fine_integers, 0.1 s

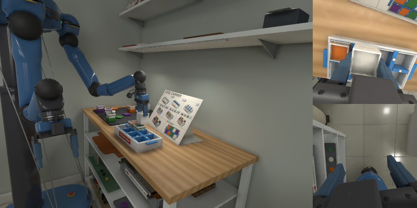R 309 -488 925, 20 -24 -95, -76 -65 0, 94. L 580 22 950, 13 7 -99, 51 -86 1, 56. Base. Camera 563 -1026 1232, 9 97 -20, 99 -8 6
30911,-48795,92546,26991,-12525,4260,9400,58023,2236,94979,-29901,-8227,-2194,5568,0,0,0

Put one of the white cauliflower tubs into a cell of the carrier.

30890,-48809,92545,26998,-12529,4266,9400,59300,-2241,95047,-29852,-8204,-2024,4582,-10,5,-1
